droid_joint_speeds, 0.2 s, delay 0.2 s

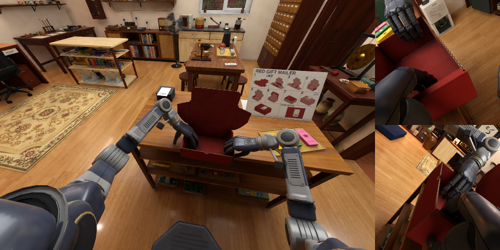R joints 45 35 -42 86 79 -96 -71, 462 -151 857, 6 30 -95, 9 95 30, 14, tips 17 34 123, 21 62 125, 4 64 125, -12 65 121, -27 65 109. L joints 23 57 -54 60 83 -94 -66, 505 82 837, -17 -1 -99, 10 99 -3, 96, tips 16 12 123, 21 -105 124, 4 -106 125, -13 -107 122, -28 -105 102. Torso joints 529. Base. Camera 110 11 1393, 70 10 -71, 14 -99 0

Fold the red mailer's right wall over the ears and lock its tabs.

[0.00, 0.00, 0.00, 0.00, 0.00, 0.00, 0.00, 1.00, 0.002, 0.014, -0.013, 0.000, -0.007, -0.002, -0.002, -0.011, -0.005, 0.000, -0.006, 0.002, 0.000, -0.006, -0.004, 0.00, 0.00, 0.00, 0.00, 0.00, 0.00, 0.00, 0.08, 0.000, 0.000, 0.000, 0.000, 0.000, 0.000, 0.000, 0.000, 0.000, 0.000, 0.000, 0.000, 0.000, 0.000, 0.000, 0.000, 0.000, 0.000, 0.00]
